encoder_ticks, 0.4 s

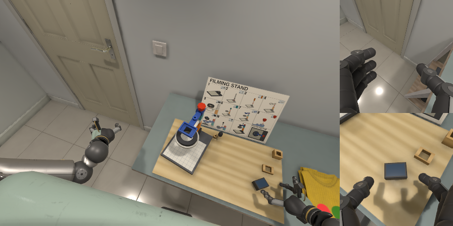R joints 41 80 -113 103 21 -2 151, 382 -385 870, 59 35 -73, 52 -85 2, 78, tips 0 -49 145, 23 101 130, 0 46 147, -23 103 129. L joints 7 66 -73 117 61 -57 146, 448 417 956, 72 39 -57, 48 -88 1, 69, tips 0 44 145, 23 -43 147, 0 -43 147, -23 -43 146. Torso joints 914. Base. Camera 123 17 1632, 58 15 -80, 25 -97 0
2513,2961,760,3225,2291,2026,3761,78,0,-49,145,23,101,130,0,46,147,-23,103,129,2131,2794,1223,3376,2745,1402,3704,69,0,44,145,23,-43,147,0,-43,147,-23,-43,146,914,0,0,2048

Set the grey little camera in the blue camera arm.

2534,2921,713,3182,2326,2024,3785,78,0,-49,145,23,103,129,0,47,147,-23,103,129,2131,2794,1223,3377,2748,1402,3702,70,0,45,145,23,-43,147,0,-43,147,-23,-43,146,914,0,0,2048
